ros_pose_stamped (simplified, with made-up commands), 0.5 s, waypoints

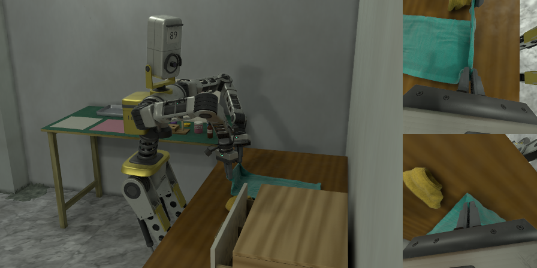R 367 -56 871, 12 -1 -99, -75 66 -9, 3. L 370 137 873, 14 -55 -82, -97 10 -23, 6. Base. Camera 771 -1833 1679, -27 91 -32, 96 28 -2
right_pose: {position: {x: 0.3667, y: -0.0562, z: 0.8713}, orientation: {x: -0.413, y: 0.909, z: -0.028, w: 0.054}}
right_gripper: {position: 0.0025}
left_pose: {position: {x: 0.3702, y: 0.1372, z: 0.8732}, orientation: {x: 0.616, y: -0.730, z: 0.266, w: 0.130}}
left_gripper: {position: 0.0059}
base: {forward: 0.0000, left: 0.0000, turn_left: 0.000}

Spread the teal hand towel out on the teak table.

right_pose: {position: {x: 0.2893, y: -0.0558, z: 0.8083}, orientation: {x: -0.415, y: 0.908, z: 0.023, w: -0.046}}
right_gripper: {position: 0.0003}
left_pose: {position: {x: 0.2915, y: 0.1400, z: 0.8112}, orientation: {x: 0.621, y: -0.726, z: 0.250, w: 0.157}}
left_gripper: {position: 0.0073}
base: {forward: -0.0002, left: 0.0000, turn_left: 0.000}
